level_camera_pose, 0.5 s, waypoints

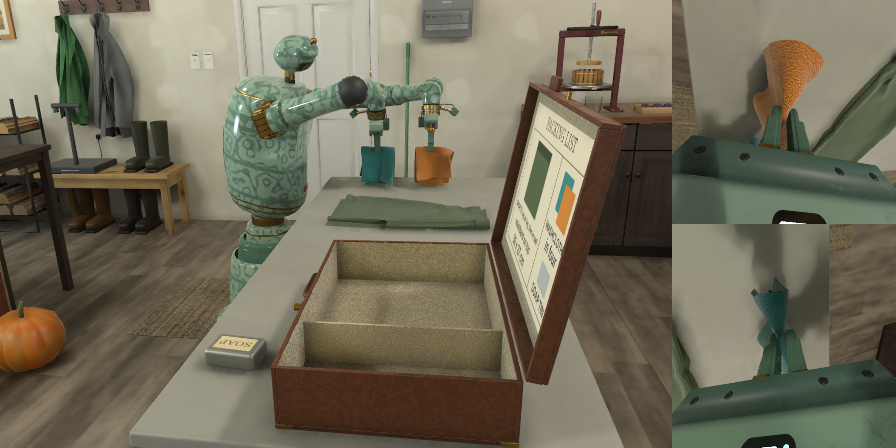R 138 403 2095, 4 97 23, 13 -24 96, 9. L 328 403 2063, -3 97 -23, -16 -23 -96, 10. Base. Camera 546, -1 31 95, 100 4 0
R534601774504597523513476596009 L582601766497597477484477404010 B500500500

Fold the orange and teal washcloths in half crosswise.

R532608764505593536512464592002 L583608776495593465485464408006
